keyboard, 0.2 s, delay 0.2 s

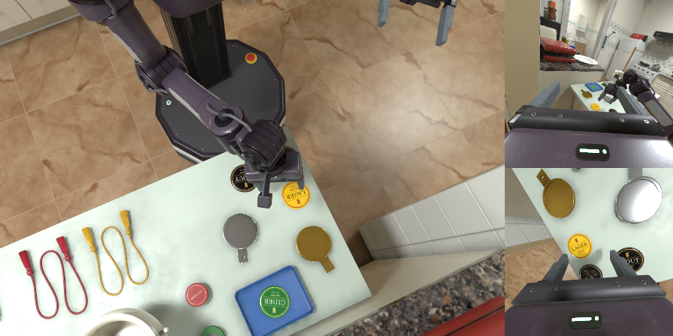R 59 881 188, 21 97 -16, -98 21 0, 80. L 293 655 435, -23 7 -97, -96 -20 21, 110. Camera 1713, 0 97 25, 100 0 0

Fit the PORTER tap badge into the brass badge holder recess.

R> d4 f8 w24 k4 q17 j2
